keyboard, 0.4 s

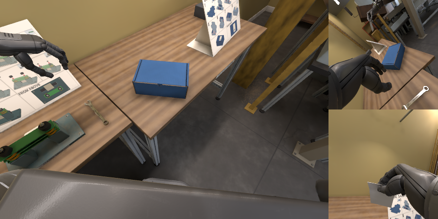R 218 108 569, -70 63 34, -14 -59 80, 0, tips 12 34 104, 19 43 105, 5 45 105, -8 35 50, -18 34 45. L -296 251 289, 14 98 11, -76 18 -62, 30, tips 13 -18 104, 17 -61 105, 3 -61 105, -11 -61 102, -23 -63 92. Base. Head 6 57. Camera 511, 0 84 54, 100 0 0

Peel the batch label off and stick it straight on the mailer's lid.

R> d2 f12 s18 k2 e2 L> d15 f9 w17 e2 j1 middle 0 1 0 ring 0 1 0
